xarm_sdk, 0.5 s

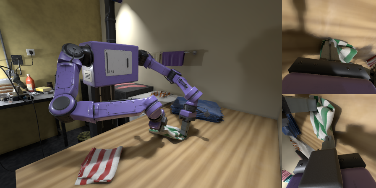R 446 33 875, -13 59 -80, 22 -77 -60, 2. L 531 125 849, -2 -27 -96, -8 -96 27, 6. Base. Camera 795 -481 1230, -68 69 -26, 71 70 1
right.set_servo_cartesian([446.5, 33.4, 875.1, -143.1, -1.9, 14.5])
right.set_gripper_position(21)
left.set_servo_cartesian([530.7, 125.2, 848.9, 164.2, 0.0, -4.8])
left.set_gripper_position(54)
base.move(0.0, 0.0, 0.0)

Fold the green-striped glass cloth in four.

right.set_servo_cartesian([421.9, 75.9, 896.6, -162.6, -6.7, 17.8])
right.set_gripper_position(28)
left.set_servo_cartesian([530.6, 125.4, 848.9, 164.1, 0.0, -4.8])
left.set_gripper_position(47)
